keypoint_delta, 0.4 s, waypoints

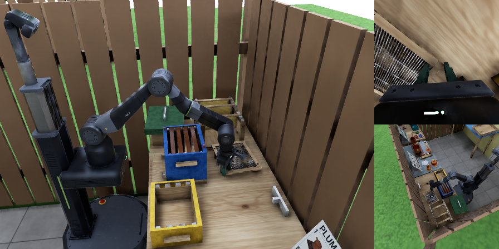R 169 891 1017, 6 99 8, -57 10 -81, 37. Base. Camera 948, -1 52 85, 100 3 0

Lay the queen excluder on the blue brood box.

R499482499480502472523495533 B500500500
